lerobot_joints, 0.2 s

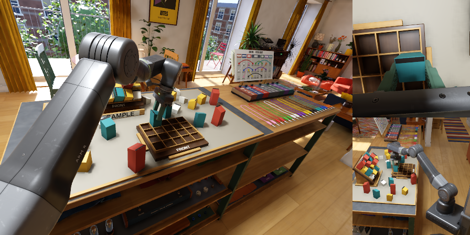R joints 9 67 29 11 95 -133, 739 -126 97, -15 21 -97, 82 57 -1, 44. Torso joints 488. Base. Camera 48 -226 515, 86 1 -51, 9 -99 14
{"j1.pos": 8.6, "j2.pos": 66.6, "j3.pos": 28.6, "j4.pos": 10.6, "j5.pos": 95.2, "j6.pos": -133.2, "grip.pos": 40, "t1.pos": 487.7, "forward.pos": 0.0, "left.pos": 0.0, "turn_left.pos": 0.0}

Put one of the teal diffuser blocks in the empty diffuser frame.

{"j1.pos": 8.6, "j2.pos": 66.7, "j3.pos": 28.4, "j4.pos": 10.5, "j5.pos": 95.3, "j6.pos": -133.2, "grip.pos": 49, "t1.pos": 487.8, "forward.pos": 0.0, "left.pos": 0.0, "turn_left.pos": 0.0}
